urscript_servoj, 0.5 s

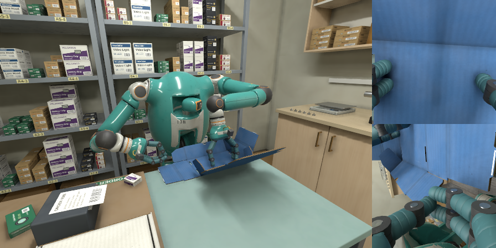R joints 18 45 5 108 -72 89 -64, 366 -204 43, -2 89 -46, 2 -46 -89, 0, tips 0 -6 143, 12 3 146, -12 2 146. L joints 87 36 -72 104 -113 91 -2, 463 32 21, 28 5 -96, 5 -100 -3, 92, tips 0 55 145, 12 -54 146, -12 -54 147. Torso joints 478. Base. Camera 1036 -342 392, -90 33 -30, 35 94 -3
servoj([0.3081, 0.7843, 0.0815, 1.8879, -1.2652, 1.5551, -1.1109]) # right
rq_move(255) # right
set_thumb([0.000, -0.006, 0.143]) # right
set_index([0.012, 0.003, 0.146]) # right
set_middle([-0.012, 0.002, 0.146]) # right
servoj([1.5148, 0.6324, -1.2512, 1.8200, -1.9687, 1.5854, -0.0430]) # left
rq_move(68) # left
set_thumb([0.000, 0.055, 0.145]) # left
set_index([0.012, -0.054, 0.146]) # left
set_middle([-0.012, -0.054, 0.147]) # left
set_torso([0.478])
set_base([0.000, 0.000, 0.0000])

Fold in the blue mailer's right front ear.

servoj([0.2388, 0.7345, 0.0132, 2.0809, -1.3541, 1.4507, -1.0066]) # right
rq_move(254) # right
set_thumb([0.000, -0.006, 0.144]) # right
set_index([0.012, 0.002, 0.146]) # right
set_middle([-0.012, 0.003, 0.146]) # right
servoj([1.5072, 0.6259, -1.2632, 1.8101, -1.9797, 1.5782, -0.0441]) # left
rq_move(64) # left
set_thumb([0.000, 0.057, 0.146]) # left
set_middle([-0.012, -0.053, 0.148]) # left
